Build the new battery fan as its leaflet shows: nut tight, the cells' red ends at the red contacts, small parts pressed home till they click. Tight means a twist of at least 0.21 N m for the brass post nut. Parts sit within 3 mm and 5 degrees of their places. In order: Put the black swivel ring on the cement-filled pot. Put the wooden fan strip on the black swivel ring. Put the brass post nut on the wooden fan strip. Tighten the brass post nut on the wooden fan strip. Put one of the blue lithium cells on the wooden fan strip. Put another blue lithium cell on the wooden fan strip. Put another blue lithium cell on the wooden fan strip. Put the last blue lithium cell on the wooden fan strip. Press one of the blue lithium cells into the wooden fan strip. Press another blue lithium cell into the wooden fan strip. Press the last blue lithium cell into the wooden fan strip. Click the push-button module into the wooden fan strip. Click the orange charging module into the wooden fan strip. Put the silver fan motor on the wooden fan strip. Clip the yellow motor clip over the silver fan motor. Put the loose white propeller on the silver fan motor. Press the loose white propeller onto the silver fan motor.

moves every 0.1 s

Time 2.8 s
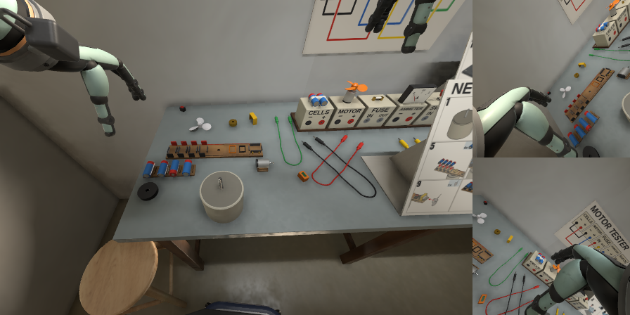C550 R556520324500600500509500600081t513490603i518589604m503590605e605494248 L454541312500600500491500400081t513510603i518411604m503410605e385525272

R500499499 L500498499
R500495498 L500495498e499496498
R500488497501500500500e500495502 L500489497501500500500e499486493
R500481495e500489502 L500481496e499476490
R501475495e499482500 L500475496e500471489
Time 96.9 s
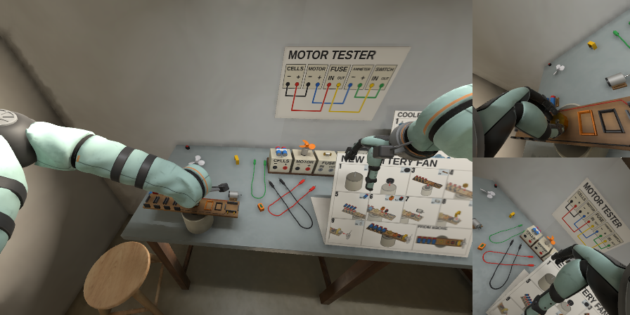C540 R572571323500600500508500600081t513490603i518589604m503590605e627554260 L467613336500600503544503410017t513476605i517446604m503447604e411537306

L500516498497521500500
L500516498497524500500m501497502
L500516498496525500500i501499502
L501516498496525500500t495500500i502498503m500496503
L501516498497525500500
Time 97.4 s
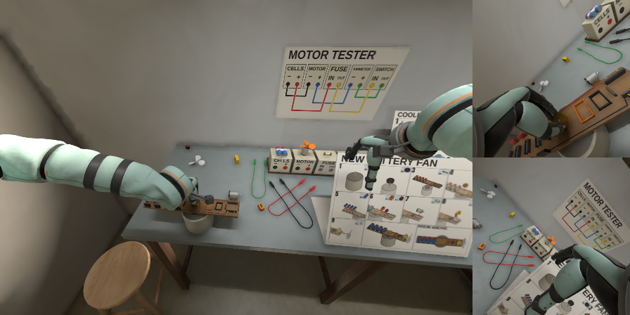C540 R572571324500600500508500600081t513490603i518589604m503590605e628554261 L467613336500600503503503400016t517475604i516445605m504448604e400540300

L500515498497525500500t493501500i503499502m500495503e483507489
L500516498497524500500t492501500m500494503e487506491
L501516498497521500500t491501500i504499501m500493503e491505494
L500516498497513500500t490501500m500492503
Lt490502500i502500499
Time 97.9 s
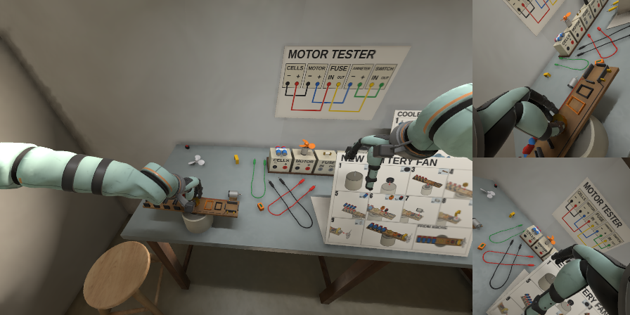C540 R572571323500600500508500600081t513490603i518589604m503590605e627554261 L467613335500600502468502405015t516474604i519444607m503448604e393539295

Lt490503500m501491504
Lt489503500i500501499m501491505
L497513500499501500500i499501499m501490505
L497503500t488504501i498501500m501490506
L497493500499498500500t487504500i498501499m501489506
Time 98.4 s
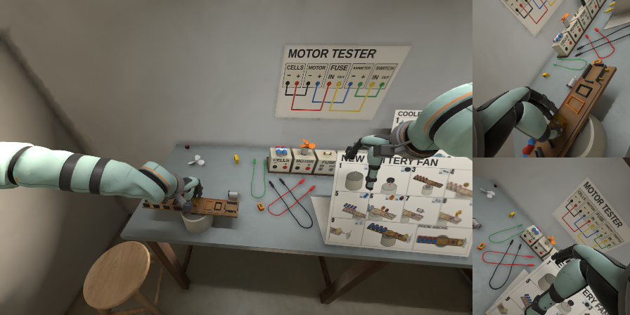C540 R572571323500600500508500600081t513490603i518589604m503590605e627553260 L467612334500600500466500406018t507476604i519445606m504447605e393538294

L498492500499485500500t492503500
L500495499500470500500t504500500m500494502
L501497498501463500500t508498501m499505498e527495520
L501497498501462500500t509498501m499507497
L501498499500462501500m500507497
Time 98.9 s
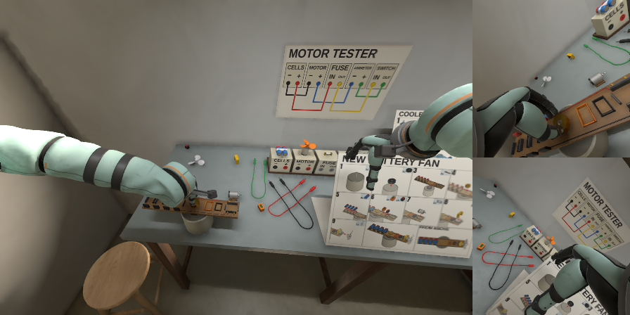C540 R572571323500600500508500600081t513490603i518589604m503590605e628553259 L467611334501600500525500403019t511476605i518446605m503443607e403536300

L500499499500465501500t502499500
L499498500501478501500m500502499
hold
hold
L499499498500500500500
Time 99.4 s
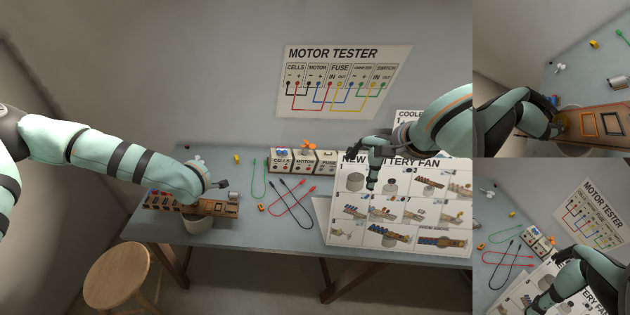C540 R572571323500600500508500600081t513490603i518589604m503590605e628553258 L467610334500600500549500413017t512475605i518446605m503446605e412533304

hold
hold
hold
hold
L497495501500501500500t500503500i500497501m500497500
L491492505500503500500t500509500i500492501m500492500
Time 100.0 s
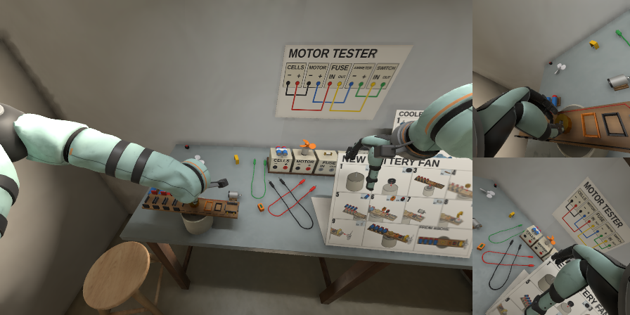C540 R572571323500600500508500600081t513490603i518589604m503590605e627553258 L466609334500600500548500412020t512477605i518444605m503444605e412533303

L479490514500508500500t500514500i500486500m500486500
L466489523500513500500t500517500i500483500m500483500
L455491530500517499500t500516500i500485500m500485500e457504471
L450493535500519499500i500490500m500490500e460505469
L448495536500520500500
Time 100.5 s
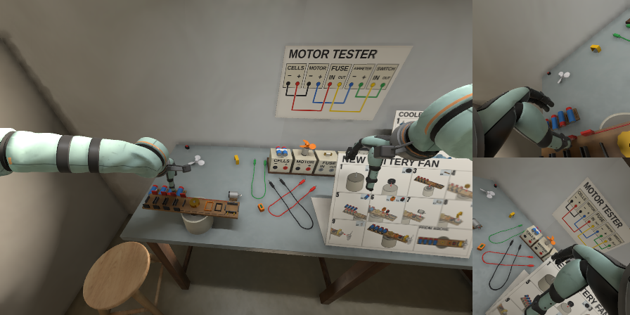C540 R572571323500600500508500600081t513490603i518589604m503590605e628553259 L445605350500600499521499402060t512497605i518424606m503424605e393534291

L449499536501520500500
L453504534501518500500
L458509529501516500500
L472519519501511499500
L486528510501505499500
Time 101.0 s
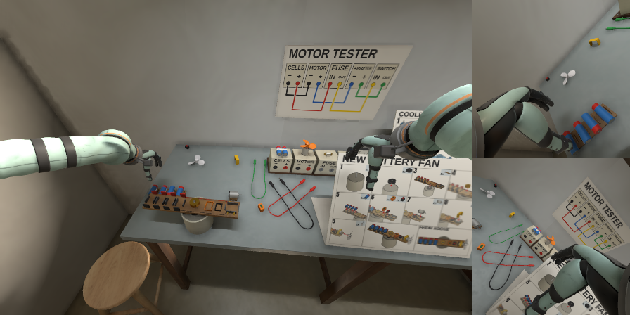C540 R572571323500600500508500600081t513490603i518589604m503590605e628553259 L424612366500600499493499400063t512498605i518423606m503423605e384540284

L495533503
L500533500e506515510
L501525499
L501515498
L500507498
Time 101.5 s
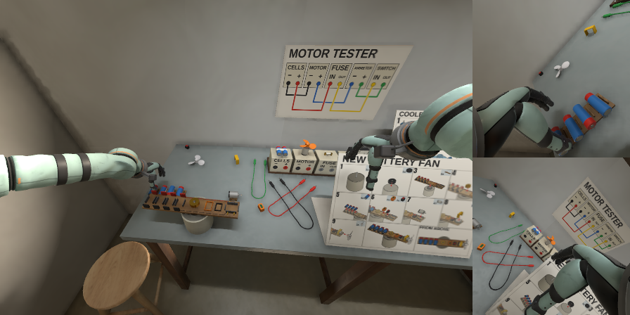C540 R572571323500600500508500600081t513490603i518589604m503590605e628553258 L423626366500600500493500400063t512498605i518423606m503423605e386547287

hold
hold
L501498499
hold
hold
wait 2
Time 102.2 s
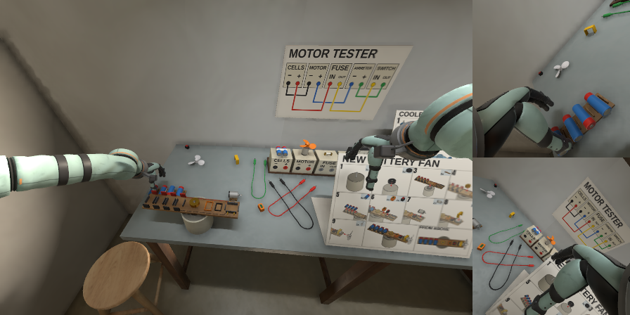C540 R572571323500600500508500600081t513490603i518589604m503590605e628553258 L423626366500600500493500400063t512498605i518423606m503423605e386547287

L500503499500501500500
L501509499
L501515499
L501518499501501500500
L501517499
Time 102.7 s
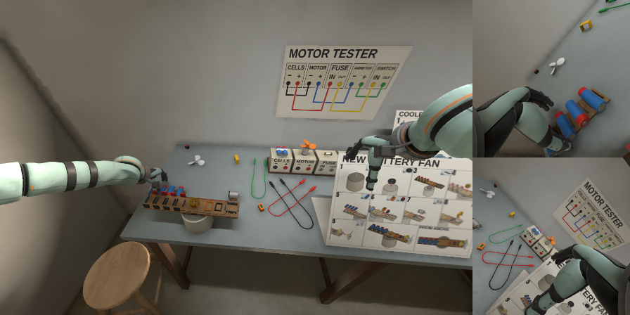C540 R572571323500600500508500600081t513490603i518589604m503590605e628553258 L424634366500600500491500400063t512498605i518423606m503423605e387551289

L500515499
L499510498
L500506499
hold
hold
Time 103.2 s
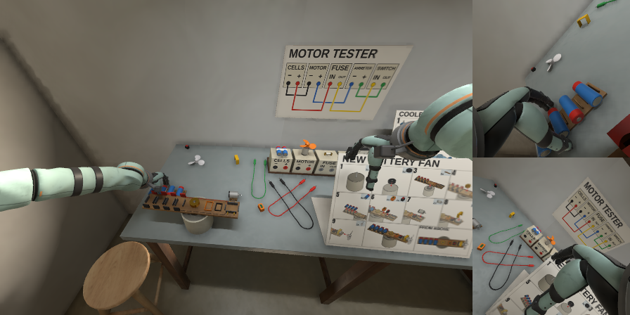C540 R572571323500600500508500600081t513490603i518589604m503590605e628553258 L424639366500600500491500400063t512498605i518423606m503423605e388555290

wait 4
L500499498t500499500i500502500m500503500
L500500498t500493500i500508500m500508500
Lt500490500i500511500m500512500
Lt500490500i500511500m500512500
Lt500491500i500504500m500505500
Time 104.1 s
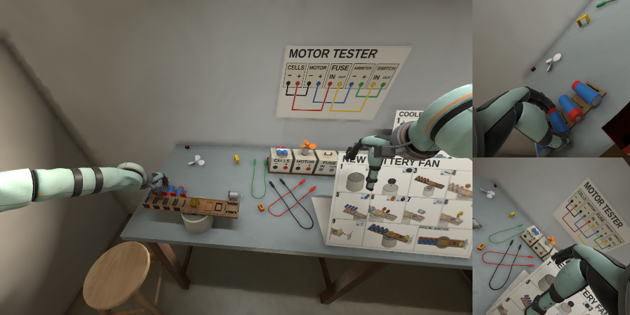C540 R572571323500600500508500600081t513490603i518589604m503590605e628553258 L424639366500600500491500400046t512492605i518433606m503433606e388555290

Lt500499500m500501500
Lt501490499i500505499m500503499
Lt501483497i500511498m500506498
L500496499t501480497i499513498m500507498
L501492499t501478496i499515497m500509498
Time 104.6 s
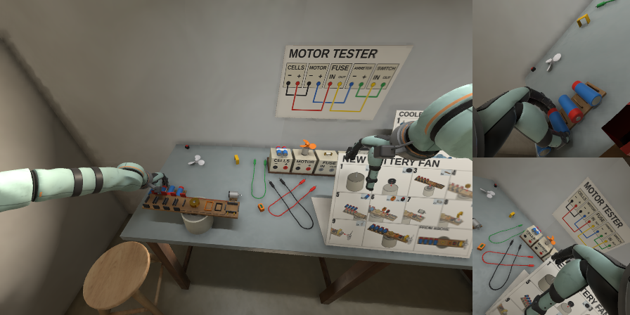C540 R572571323500600500508500600081t513490603i518589604m503590605e628553258 L424639366500600500491500400044t513491605i518434605m503434605e388555290

L501485499m500510498
L500477499
L500468499m501509498
L500462499
L500460498e498477495
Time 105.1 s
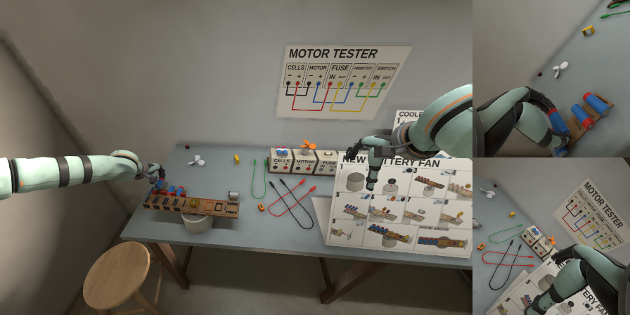C540 R572571323500600500508500600081t513490603i518589604m503590605e628553258 L424625366500600501491501400044t513491605i517435605m503434605e386547287

L500460498
L501461497
L502463492
L505471478499501500500
L508481463499502500500
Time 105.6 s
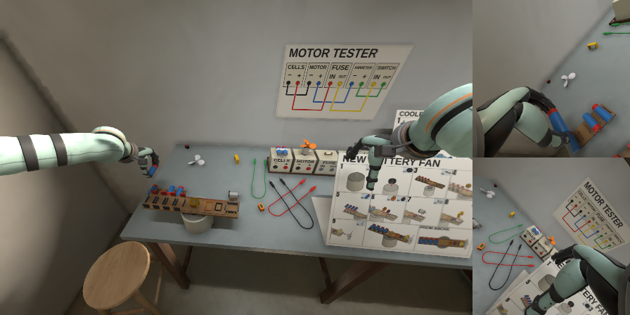C540 R572571323500600500508500600081t513490603i518589604m503590605e628553258 L425606361500600500490500400044t513491605i517435605m504434605e382537280

L510492452500502500500
L511501448500503500500
L509504458
L506503473499501500500
L503502487
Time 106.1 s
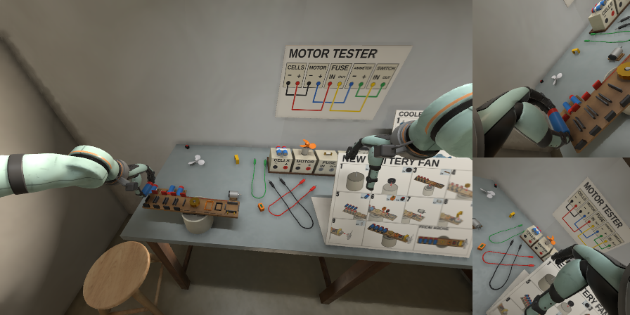C540 R572571323500600500508500600081t513490603i518589604m503590605e628553259 L429605341500600501487501401044t513491605i517435605m504434605e376534268

L501500496
hold
hold
hold
L500504499500502500500
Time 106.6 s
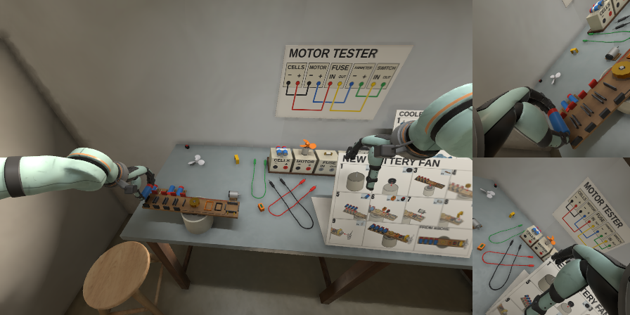C540 R572571323500600500508500600081t513490603i518589604m503590605e628553259 L430606339500600500486500401044t513491605i517435605m504434605e375534268

L499509499499503500500
L499508499
L500505499
hold
hold
hold
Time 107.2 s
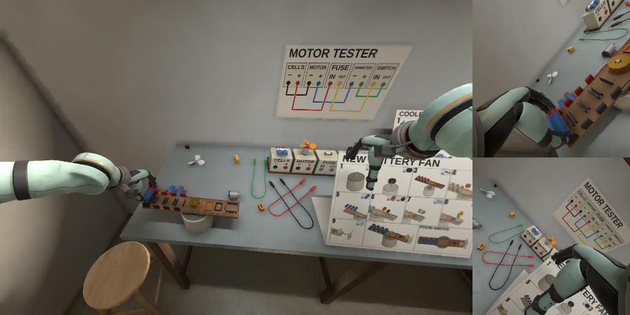C540 R572571323500600500508500600081t513490603i518589604m503590605e628553259 L429609339500600499484499401044t513491605i517435605m504434605e376536269

hold
L500499499
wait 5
L501498499t500478496i500514498
hold
hold
hold
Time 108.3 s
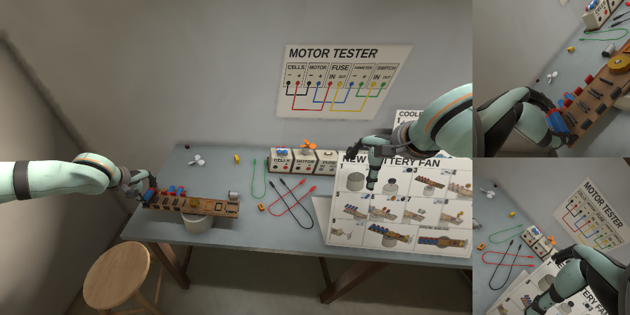C540 R572571323500600500508500600081t513490603i518589604m503590605e628553259 L429609339500600499484499401044t512491604i518435605m504434605e376536269

L500499500501499500500
hold
L500501499501499500500
L500504499
L500505499
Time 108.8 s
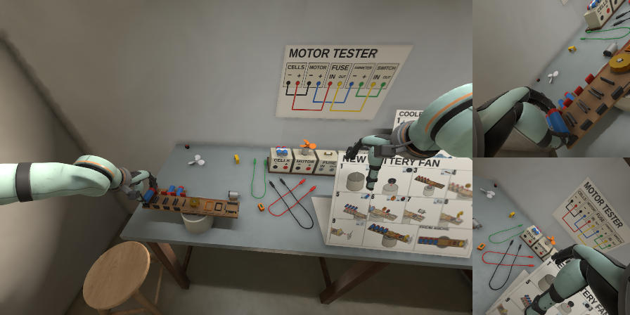C540 R572571323500600500508500600081t513490603i518589604m503590605e628553259 L429610339500600501486501401044t512491604i518435605m504434605e376537269

L500504499
L500502499
hold
hold
Lt502478496m499509498
hold
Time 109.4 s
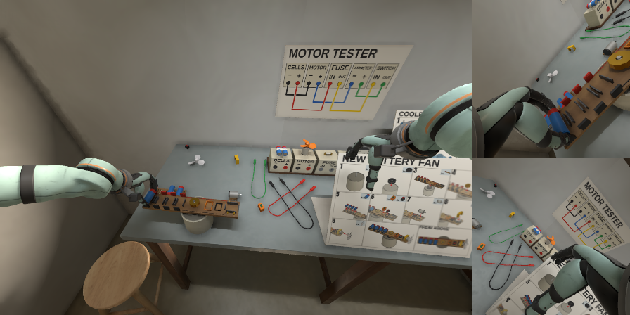C540 R572571323500600500508500600081t513490603i518589604m503590605e628553259 L429612339500600501486501401044t512491604i518435605m503435605e376537270

hold
L500499499t501489499i500507499m500504499
L500498499t499500500i501500500m501500500
Lt500501500i500499500m501499500
Lt500501500i500498500m501498500
Lt500501500i500498500m500498500
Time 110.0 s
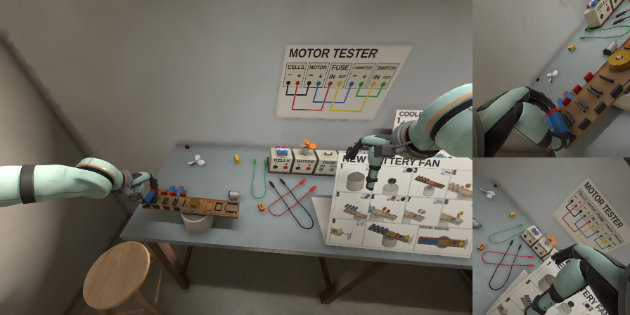C540 R572571323500600500508500600081t513490603i518589604m503590605e628553259 L429612339500600501486501401048t512493604i518433605m504433605e376537270

L500497499t500502500i500497500m500497500
L500494499t500508500i500491500m500491500
L500490499t501505500
L502484502e502493501
L505480508t501500500e505492506
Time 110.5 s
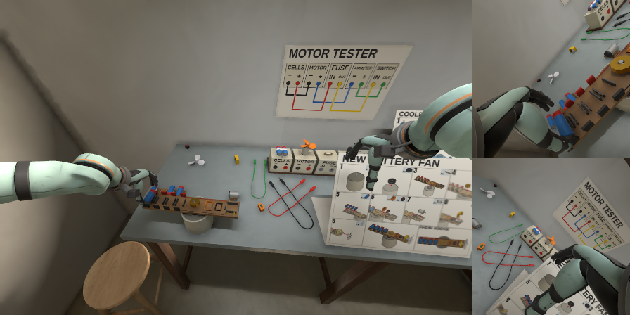C540 R572571323500600500508500600081t513490603i518589604m503590605e628553259 L430608340500600501486501401062t512499604i518424605m504424605e376536269

L511483520500499500500e511494518
L516489533499497500500e518500531
L521494542500497500500
L522500543500498500500
L517509534500498500500
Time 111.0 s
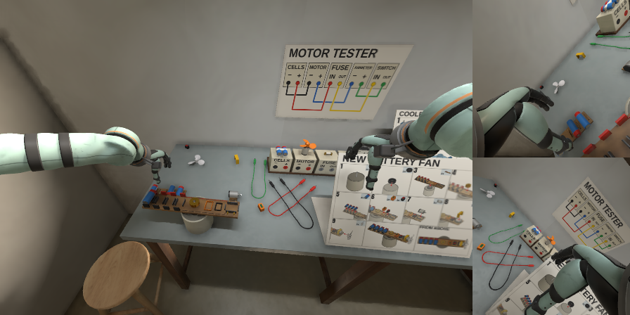C540 R572571323500600500508500600081t513490603i518589604m503590605e628553258 L439604358500600499489499401062t513498604i518424605m504424605e386535285

L511518521501498500500
L505526509
L501530502
L499532499
L499530498
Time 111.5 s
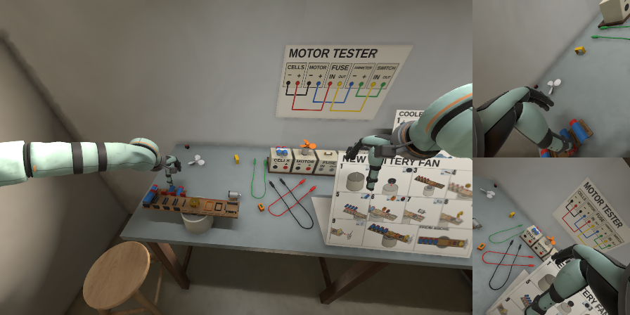C540 R572571323500600500508500600081t513490603i518589604m503590605e628553258 L442617364500600499491499400062t513498604i518424605m504424605e392544293

L500522499
L500513499
L500505498
L500500498
hold
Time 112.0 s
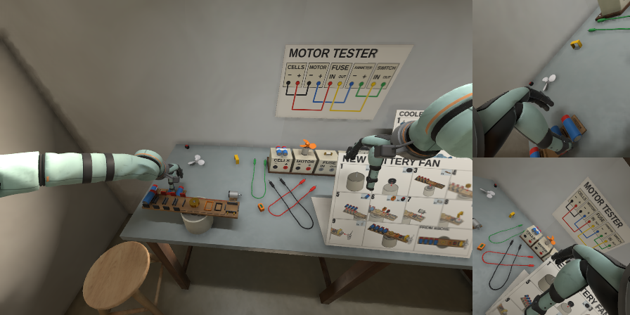C540 R572571322500600500508500600081t513490603i518589604m503590605e628553258 L442626364500600500491500400062t513498604i518424605m504424605e392548293

hold
hold
L500503500
L499509500
L499515500e505507504
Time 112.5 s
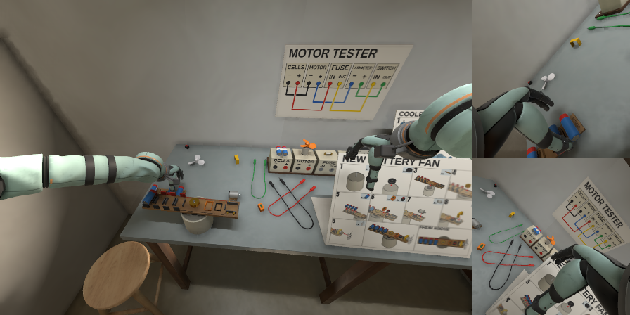C540 R572571323500600500508500600081t513490603i518589604m503590605e628553258 L442628364500600500491500400062t513498604i518424605m504424605e392550294

L499518500501500500500
L499517499
L500516498
L500511499
L500506499
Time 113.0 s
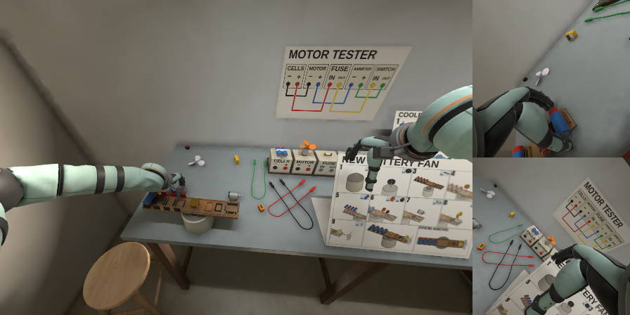C540 R572572323500600500508500600081t513490603i518589604m503590605e628554259 L442639365500600500491500400062t513498604i518424605m504424605e394556296

hold
hold
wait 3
L500499499t500494500i500505500m500506500
L500500499t500488500i500511500m500511500
Lt500488500i500512500m500512500
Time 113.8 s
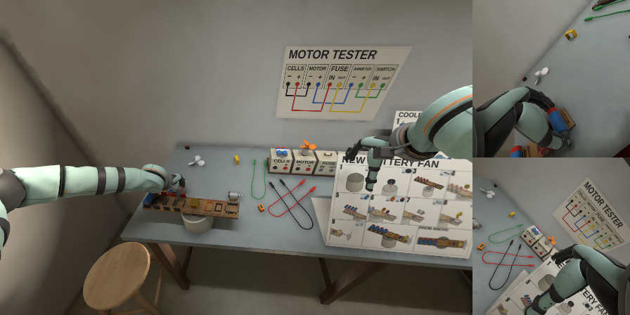C540 R572572323500600500508500600081t513490603i518589604m503590605e628554259 L442639365500600500491500400049t513492605i518431605m504430605e394557296

Lt500489500i500510500m500510500
Lt500496500i499501500m500500499
Lt501487499i499505499m500501499
Lt501479496i499510498m500504498
L500498499t501480497
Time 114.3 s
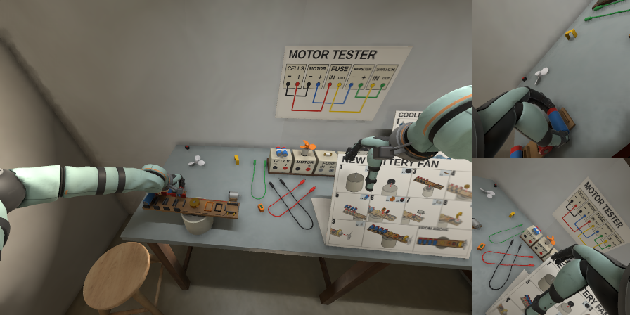C540 R572572323500600500508500600081t513490603i518589604m503590605e628554259 L442639365500600500491500400044t513488605i517432605m504432605e395557296

L500496499t501479496i500515498m500509499
L500493499
L500487499
L500480499m500509498
L500473499
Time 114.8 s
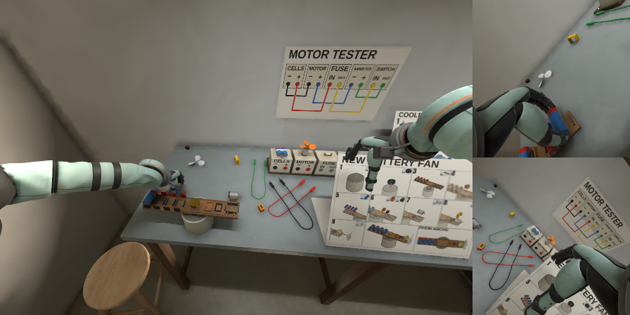C540 R572572323500600500508500600081t513490603i518589604m503590605e628554258 L442634365500600500491500400044t513489605i518433605m504432605e394554295

L500467499
L500464499
L500463499
L500463499e499478496
L500464498
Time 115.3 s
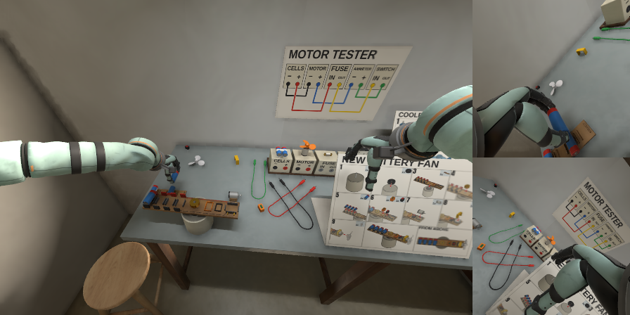C540 R572572323500600500508500600081t513490603i518589604m503590605e628554259 L442614365500600501491501400044t513489605i518433605m504433605e391543292

L500465496
L499469490
L496478475500501500500
L494487461500502500500
L493495452499502500500
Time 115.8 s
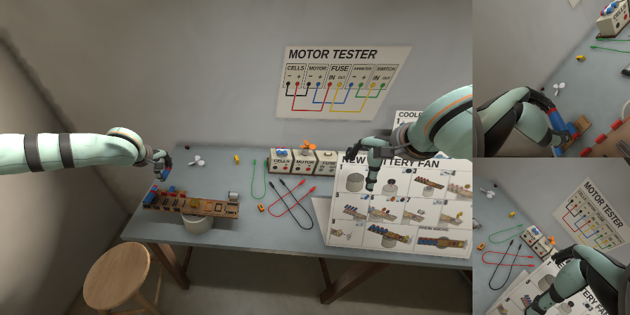C540 R572572323500600500508500600081t513490603i518589604m503590605e628554258 L440602352500600501489501401044t513489605i518433605m504433605e385535283

L493501451499502500500
L495503462
L497503476499501500500
L499502488
hold
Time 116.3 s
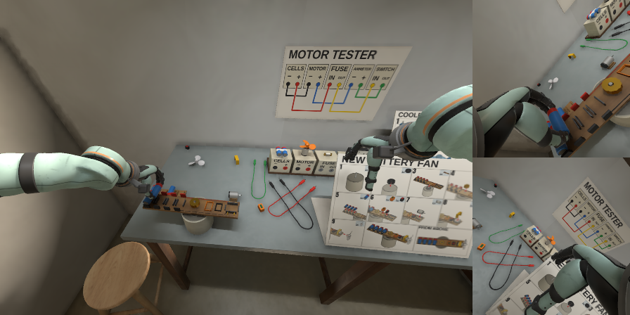C540 R572572323500600500508500600081t513490603i518589604m503590605e628554259 L438603338500600501487501401044t513489605i518433605m504433605e378534273

hold
hold
hold
L500506498500501500500
L500514498500502500500
L500514498
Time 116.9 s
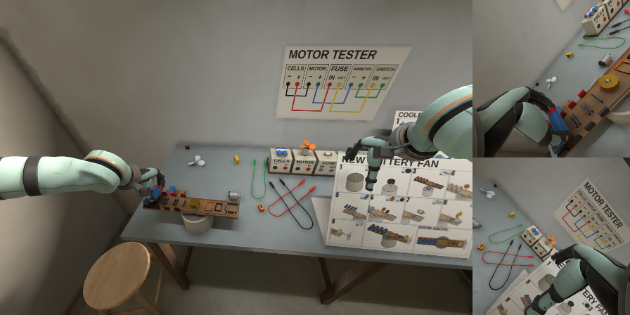C540 R572572323500600500508500600081t513490603i518589604m503590605e628554259 L438607338500600500486500401044t513489605i518433605m504433605e378536273

L500509498
L500503499501500500500
hold
hold
hold
hold
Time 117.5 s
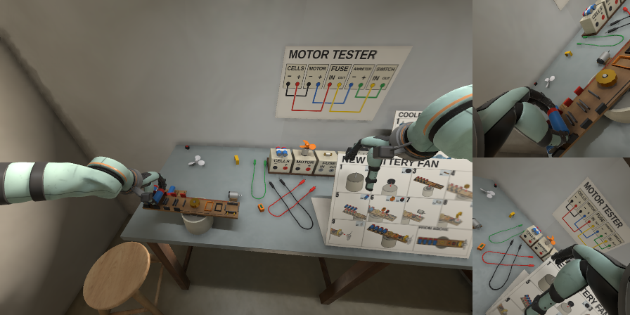C540 R572572323500600500508500600081t513490603i518589604m503590605e628554259 L438610338500600501485501401044t513489605i518433605m504433605e378537274

L500500499
L500501500
L500502500
L500503499
L500504499
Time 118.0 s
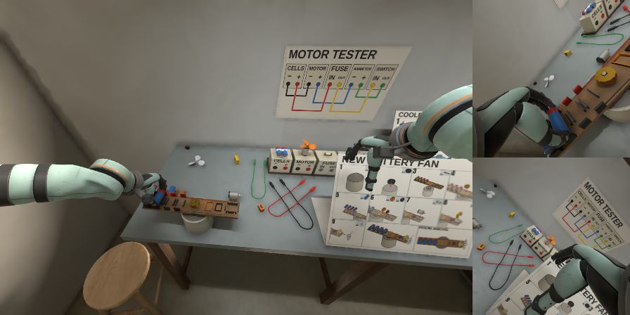C540 R572572323500600500508500600081t513490603i518589604m503590605e628554259 L438612338500600501485501401044t513489605i518433605m504433605e378538274

L500504499
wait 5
Lt500489498i500507499m500504499
L500498499t499500500i500501500m500501500
Lt500501500i500499500m500499500
Lt500501500i500498500m500498500
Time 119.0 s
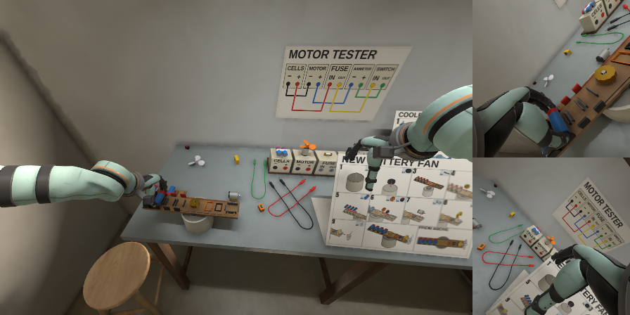C540 R572572323500600500508500600081t513490603i518589604m503590605e628554259 L438613338500600501485501401047t512491605i518432605m504432605e378538275

Lt500501500i500498500m500497500
L500497498t500502500i500497500m500497500
L500494498t500505500i500495500m500495500
L500490499e501493499
L500483501500497500500t500503500
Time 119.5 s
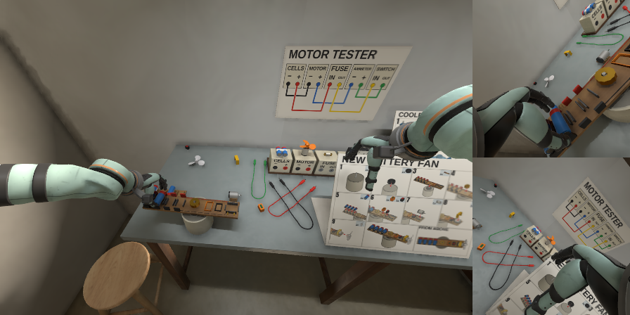C540 R572572323500600500508500600081t513490603i518589604m503590605e628554259 L438611338500600501485501401054t512494605i518428605m503427605e378537274

L500479503500493500500m500499500
L498483508500485500500
L497490513500477500500
L496494516500472500500
L496497516500469501500
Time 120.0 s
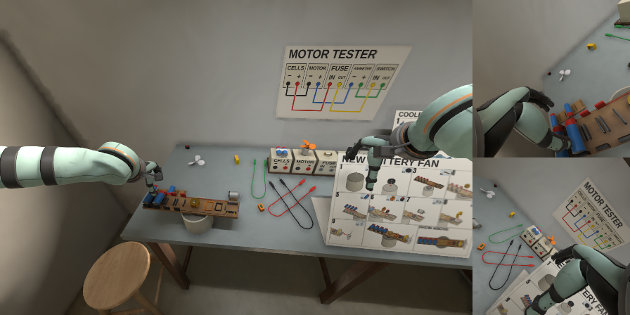C540 R572571323500600500508500600081t513490603i518589604m503590605e628554259 L436603343501600500519500402058t512496605i518426605m503426605e382534280

L496498516500468501500
L496498517500469501500e525496527
L496498517500469501500e527494526
L496498516500468500500e529495525
L495499516500468500500
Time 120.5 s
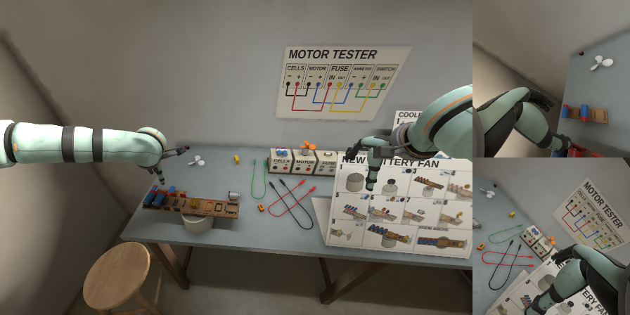C540 R572572323500600500508500600081t513490603i518589604m503590605e628554259 L434603353501600500572499430058t512496605i518426605m503426605e395532293

L495500517500469501500
L496500518501469501500
L496501516501470501500
L497506513500474501500
L497513510500480500500
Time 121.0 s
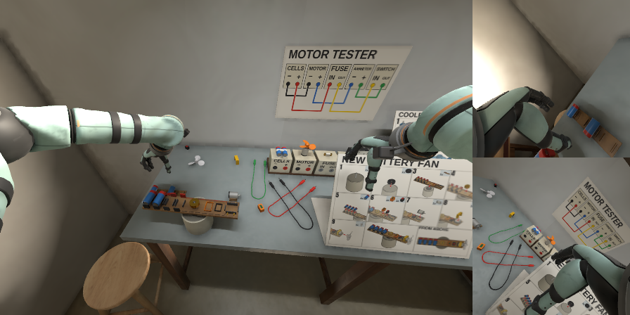C540 R572572323500600500508500600081t513490603i518589604m503590605e628554258 L432605362500600499598500480058t512496605i518426605m503426605e411533303

L498523505501489500500
L498531501501496500500
L499534500
L500533499
L499524499
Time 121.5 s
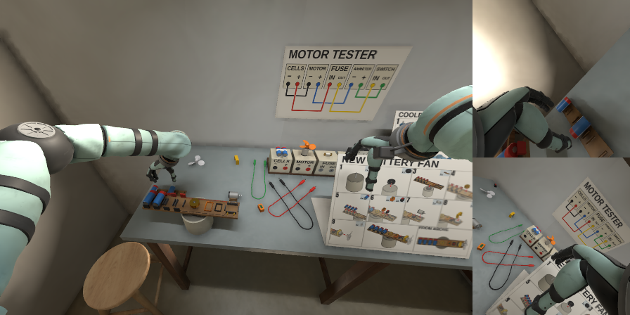C540 R572572323500600500508500600081t513490603i518589604m503590605e628554258 L431620364500600500600500491058t512496605i518426605m503426605e417544308

L499514498
L500506498
hold
hold
hold
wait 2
